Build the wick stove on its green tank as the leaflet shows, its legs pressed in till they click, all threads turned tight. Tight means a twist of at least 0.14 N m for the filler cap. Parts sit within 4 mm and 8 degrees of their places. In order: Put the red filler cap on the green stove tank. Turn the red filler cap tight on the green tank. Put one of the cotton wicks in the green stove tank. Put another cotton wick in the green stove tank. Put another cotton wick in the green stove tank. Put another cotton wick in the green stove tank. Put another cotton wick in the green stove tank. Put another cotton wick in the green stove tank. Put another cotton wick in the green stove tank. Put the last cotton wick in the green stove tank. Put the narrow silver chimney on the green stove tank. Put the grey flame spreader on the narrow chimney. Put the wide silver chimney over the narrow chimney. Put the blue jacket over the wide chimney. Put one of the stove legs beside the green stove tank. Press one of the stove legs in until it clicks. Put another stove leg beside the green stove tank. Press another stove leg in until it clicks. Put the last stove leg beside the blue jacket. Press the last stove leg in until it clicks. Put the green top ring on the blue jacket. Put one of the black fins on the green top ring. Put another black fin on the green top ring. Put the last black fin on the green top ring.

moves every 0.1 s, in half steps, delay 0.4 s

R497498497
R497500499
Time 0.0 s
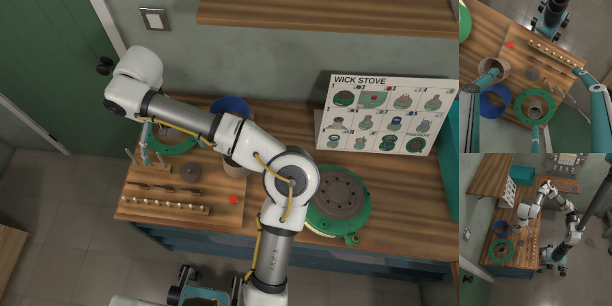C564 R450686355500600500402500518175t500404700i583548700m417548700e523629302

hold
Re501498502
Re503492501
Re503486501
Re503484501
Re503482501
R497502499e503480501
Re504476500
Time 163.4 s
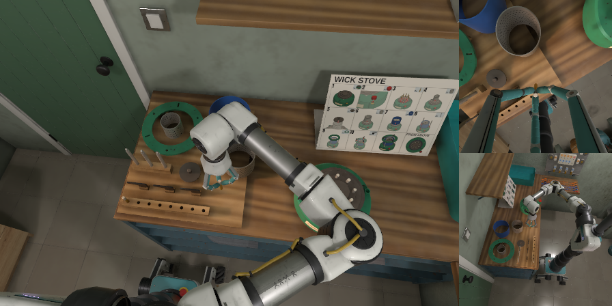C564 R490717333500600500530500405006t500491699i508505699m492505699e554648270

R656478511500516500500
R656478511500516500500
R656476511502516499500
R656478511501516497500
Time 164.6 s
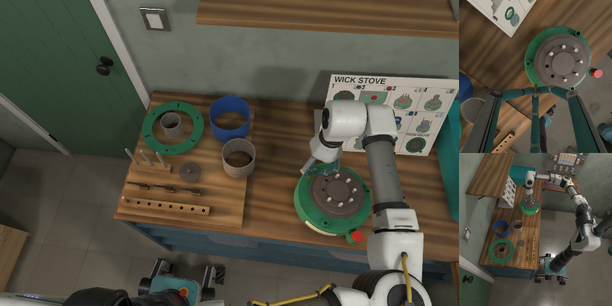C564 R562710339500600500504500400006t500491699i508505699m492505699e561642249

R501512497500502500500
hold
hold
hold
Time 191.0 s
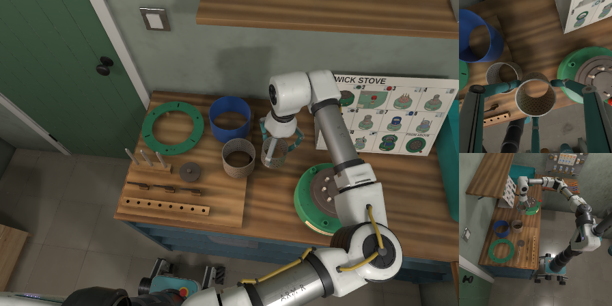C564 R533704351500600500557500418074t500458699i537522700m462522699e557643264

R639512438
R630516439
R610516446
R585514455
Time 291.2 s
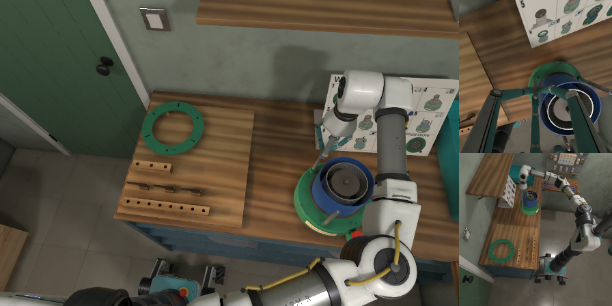C564 R566704352500600500557500417007t500490699i508505700m491505699e557640263

Re500502500
hold
R497500497501500502500
hold
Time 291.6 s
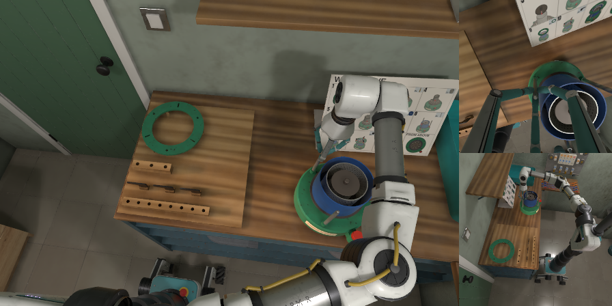C564 R565707352501600500556500417007t500490699i508505700m491505699e558641262

hold
hold
Rt500501500i499499500m501500500
Ri499500500
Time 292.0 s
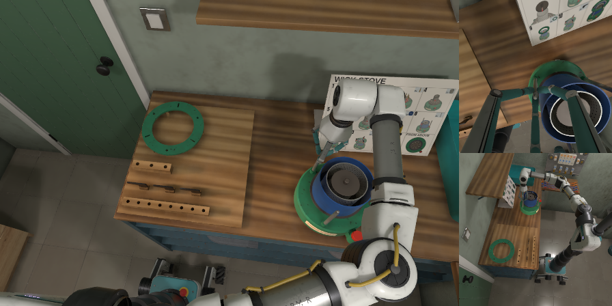C564 R564708351500600500556500417007t500490699i508505700m491505699e558641262

Rt500499500i501500500m499500500
hold
Rt500498499i501500499m499500499
Rt500498500i502501500m498501500
Rt500495500i506503500m496503500
Ri504503500
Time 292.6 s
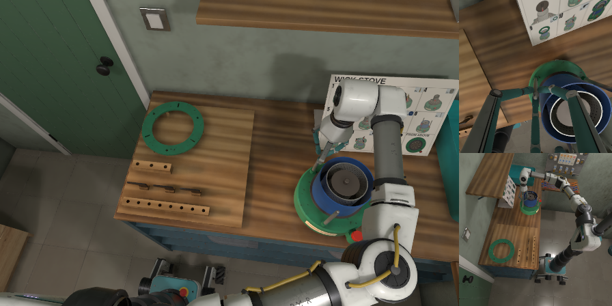C564 R565709351500600500556500417011t500488700i510506700m489506699e558641262

Ri502502499m498501500
Ri500500499
hold
hold
Rm501500500
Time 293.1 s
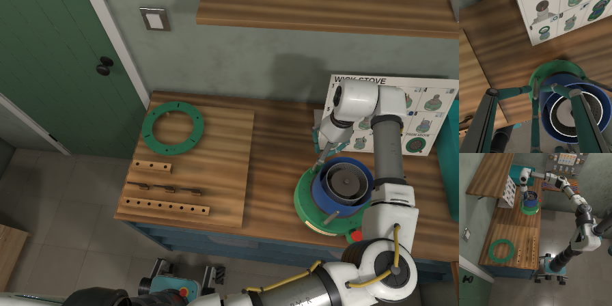C564 R565709351500600500556500417020t500483700i514508699m485508700e558641262

R497488497
R497480497
R497470499
R497468499
R497474499
hold
R497492497
hold
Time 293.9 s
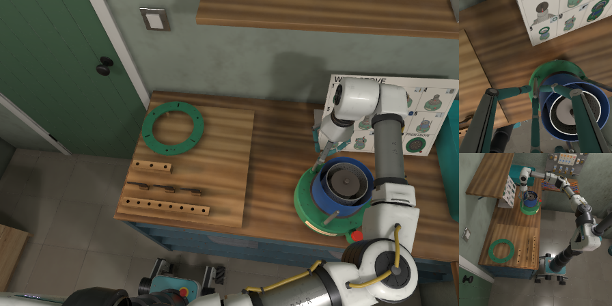C564 R565706351500600500556500417020t500483700i514508699m486508699e558640262

hold
Rt500505500i496498500m504498500
hold
Rt500505500i496498500m504498500
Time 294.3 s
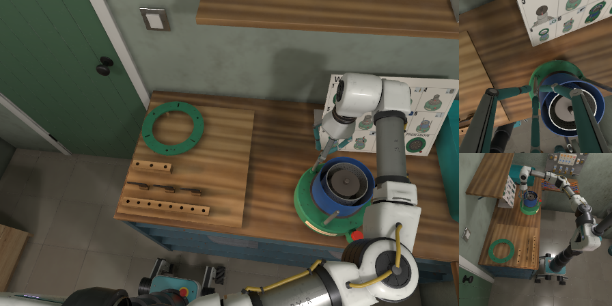C564 R564704351500600500556500417020t500483700i514508699m486508699e558640262

Rt500505500i496498500m504498500
Rt500505500i496498500m504498500
Rt500505500i496498500m504498500
Rt500502499i499499499m502499499
Rt500505498i494496497m507496497
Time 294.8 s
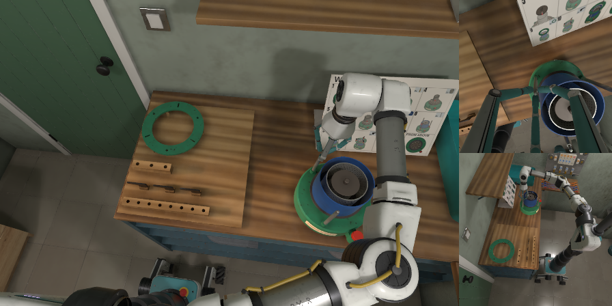C564 R564704351500600500556500417009t500490700i510506699m491505699e558640262

Rt500509496i488493495m512492494
Rt500511496i486492494m514491494
Rm513492494
hold
Ri487492494
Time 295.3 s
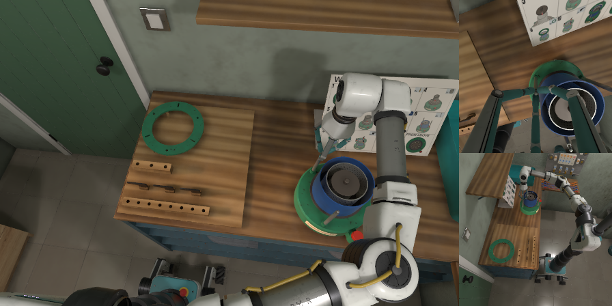C564 R565704351500600500556500417005t500492699i508505699m493505699e558640262

hold
R497502497
R497510497
R497520497
R497528499
R499532498i488492495m512495496
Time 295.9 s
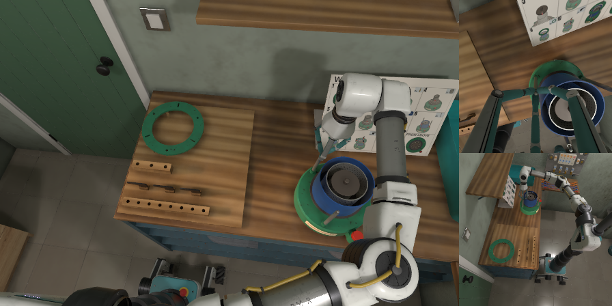C564 R564704351500600500556500417003t500493699i508505699m493504699e558640262

Rt500510496m512494496
R502532499
hold
hold
